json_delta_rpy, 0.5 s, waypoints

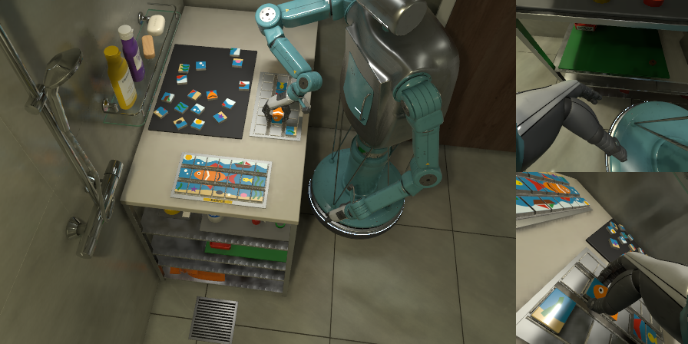R 409 -78 829, 0 0 -100, 91 -43 0, 35, tips 15 21 125, 21 72 126, 4 72 126. L 213 190 472, -42 -51 -75, -87 -3 50, 96, tips 15 12 123, 21 -106 124, 4 -106 125. Base. Camera 816 984 2219, -16 -52 -84, -95 30 0

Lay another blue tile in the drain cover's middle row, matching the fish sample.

{"right": {"position": {"x": 0.5, "y": 0.1, "z": -6.1}, "rotation": {"roll": 0.1, "pitch": 0.0, "yaw": 0.0}, "grip": 0.39, "thumb": {"thumb_x": 0.0, "thumb_y": -1.5, "thumb_z": 0.0}, "index": {"index_x": 0.0, "index_y": 1.8, "index_z": 0.1}, "middle": {"middle_x": 0.0, "middle_y": 1.6, "middle_z": -0.2}}, "left": {"position": {"x": 0.0, "y": -0.1, "z": 0.1}}, "base": {"forward": -0.1, "left": -0.1, "turn_left": 0.0}}
